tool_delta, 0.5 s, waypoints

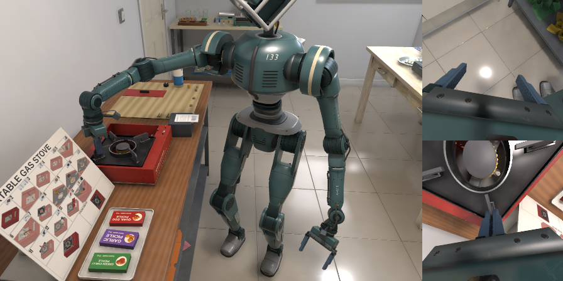R -443 692 1037, -4 100 -4, 64 0 -77, 4. L 424 1150 891, -41 84 -34, -61 2 79, 110. Base. Camera 1618, 0 53 85, 100 1 0

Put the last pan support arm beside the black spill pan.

R498500511501506500496 L500500500
